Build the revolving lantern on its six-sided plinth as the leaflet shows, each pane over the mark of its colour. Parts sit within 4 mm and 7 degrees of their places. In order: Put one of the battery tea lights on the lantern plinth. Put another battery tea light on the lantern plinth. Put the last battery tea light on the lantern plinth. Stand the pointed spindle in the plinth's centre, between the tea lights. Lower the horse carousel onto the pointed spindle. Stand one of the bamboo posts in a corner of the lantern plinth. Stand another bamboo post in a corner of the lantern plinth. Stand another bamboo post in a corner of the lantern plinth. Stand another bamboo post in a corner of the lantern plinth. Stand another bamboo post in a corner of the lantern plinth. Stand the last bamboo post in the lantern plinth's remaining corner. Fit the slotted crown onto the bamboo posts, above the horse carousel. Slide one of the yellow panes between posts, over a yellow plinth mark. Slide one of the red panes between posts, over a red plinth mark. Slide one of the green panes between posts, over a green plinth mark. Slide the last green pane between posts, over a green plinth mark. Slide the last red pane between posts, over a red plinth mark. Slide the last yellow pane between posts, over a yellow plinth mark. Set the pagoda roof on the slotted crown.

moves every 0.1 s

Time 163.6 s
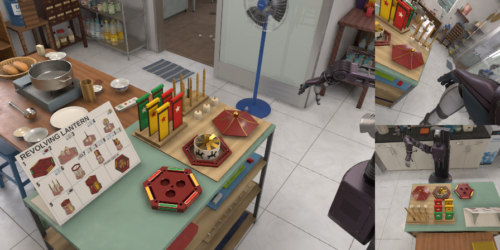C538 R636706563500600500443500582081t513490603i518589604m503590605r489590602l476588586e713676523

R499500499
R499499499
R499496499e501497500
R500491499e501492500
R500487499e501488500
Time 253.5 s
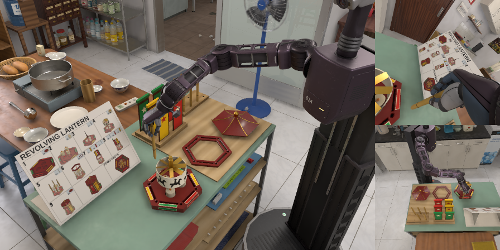C538 R468711506500600500402500483006t513530605i520546605m505550605r492535551l482533547e537656559

R492503442500487501500e488502452
R498504441500488500500
R504504442500489500500
R509506443500489501500
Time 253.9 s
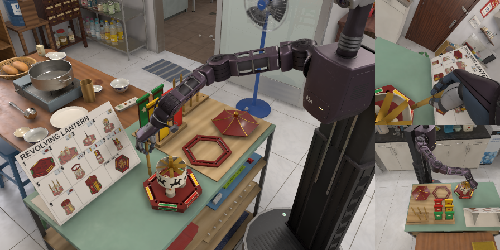C538 R466713483501600500406501466006t513530605i520546605m505550605r492535551l482533547e534658539

R512508448500490501500
R514510455499492501500
R513511467499494500500
R510512480500496500500
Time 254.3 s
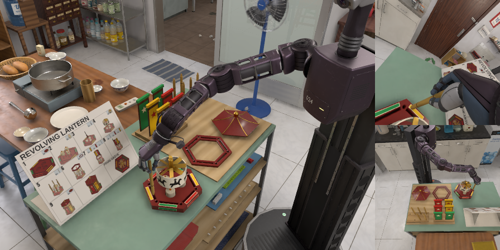C538 R470717465500600500411500455006t513530605i520546605m505550605r492535551l482533547e535661526

R506509490
hold
hold
R502499500
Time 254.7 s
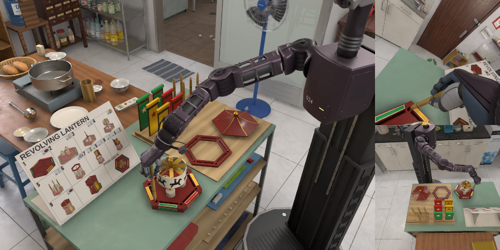C538 R471719462500600500411500454006t513530605i520546605m505550605r492535551l482533547e535662523

hold
hold
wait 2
R502499500
R503499500
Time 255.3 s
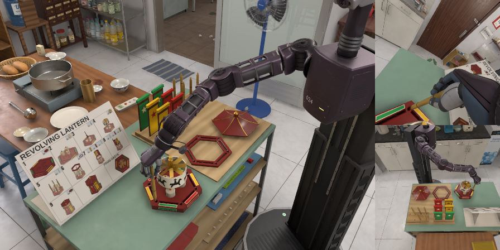C538 R472719462500600500411500454006t513530605i520546605m505550605r492535551l482533547e535662524

hold
hold
hold
Rt499504499i500499500m500498499l501499500
hold
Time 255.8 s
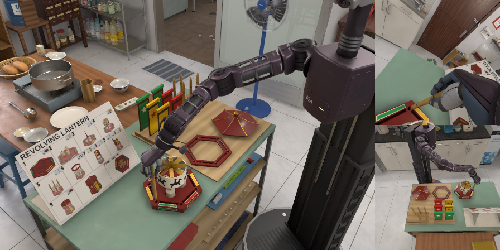C538 R472719462500600500411500454006t513530605i520546605m505551605r492535551l482533547e535662524

hold
hold
Rl501499500
Rt500503499
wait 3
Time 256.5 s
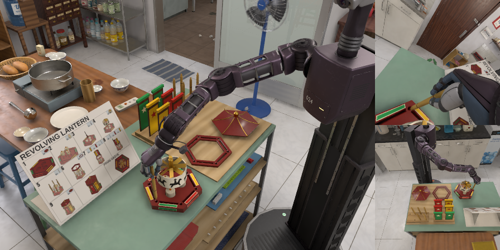C538 R472719462500600500411500454006t512530605i520546605m505551605r492535551l483532547e535662524

R501500500499500499500
R501502500498500498500
R501504500498500498500
R501505500
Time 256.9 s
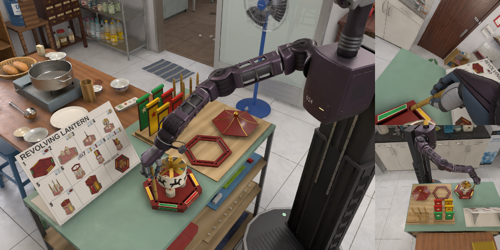C538 R472721463502600498411501454006t512530605i520546605m505551605r492535551l483532547e535663524

R501505500499500499500
R501505499499500499500
R501505499498500499500
R501505500
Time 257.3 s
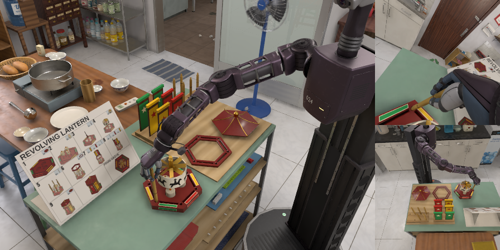C538 R472723462504600496411501454006t512530605i520546605m505551605r492535551l483532547e536664523

R501506500499500499500
R501506500
R501504500
hold
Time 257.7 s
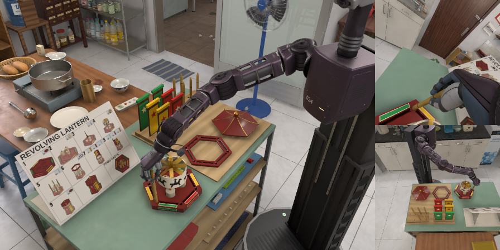C538 R472725463505600495411502454006t513530605i520546605m505551605r492535551l483532547e537665522

hold
Rt500502500m500498500
R501499499t500501500m500499500
Rt500499500i500502500m500502500
R501497499t500496500i500504500m500504500
R501492500t500493499i500509500m500507499
